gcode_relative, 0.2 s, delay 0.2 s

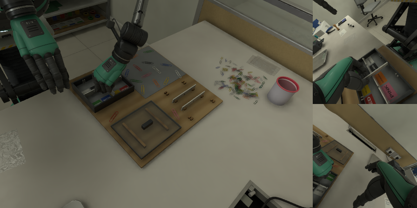R 430 9 207, 0 0 -100, 100 0 0, 96, tips 15 -12 123, 21 106 124, 4 106 125, -13 107 122, -28 104 102. L 406 170 45, -11 13 -99, 1 99 13, 0, tips 15 -39 124, 21 -54 122, 5 -53 122, -10 -40 62, -21 -39 57. Camera 892 -104 609, -43 49 -75, 64 76 13

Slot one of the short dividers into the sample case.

T2 G91 G1 X1.2 Y-2.3 Z-0.8 A1.8 B0.1 C-0.5 S0.6
